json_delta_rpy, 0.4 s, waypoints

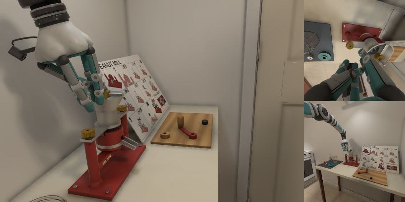R 729 -167 217, -20 -13 -97, -89 -38 24, 36, tips 0 28 128, 26 -4 155, 14 20 156, -13 22 155, -27 -1 155. Base. Camera 624 275 320, -7 -96 -27, -99 9 -6

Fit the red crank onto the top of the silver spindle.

{"arm": {"position": {"x": 1.4, "y": -0.3, "z": -0.7}, "rotation": {"roll": 0.0, "pitch": 0.1, "yaw": 0.0}, "grip": 0.22, "thumb": {"thumb_x": 0.0, "thumb_y": -2.1, "thumb_z": 1.5}, "index": {"index_x": -0.4, "index_y": 0.2, "index_z": 0.0}, "middle": {"middle_x": 0.0, "middle_y": 1.0, "middle_z": 0.0}, "ring": {"ring_x": 0.2, "ring_y": -0.1, "ring_z": 0.0}, "little": {"little_x": -0.2, "little_y": 0.3, "little_z": -0.3}}, "base": {"forward": 0.4, "left": 0.1, "turn_left": 0.0}}
